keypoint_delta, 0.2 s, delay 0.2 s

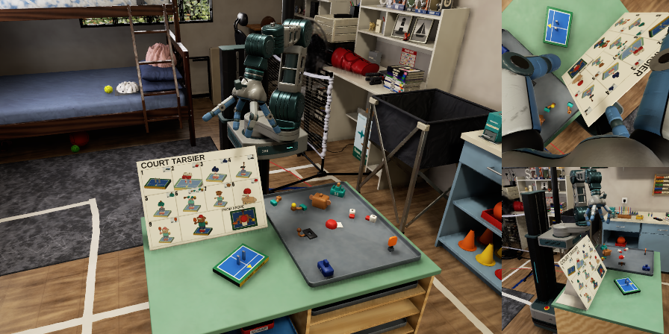R -29 457 1112, -21 94 -26, -35 18 92, 100, tips 0 -58 158, 124 0 138, 0 61 158, -124 0 138. Base. Camera 839, 0 47 88, 100 0 0

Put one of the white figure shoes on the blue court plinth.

R548531508574507545531499432t500520500i500500500m500482500r500500500 B500500500
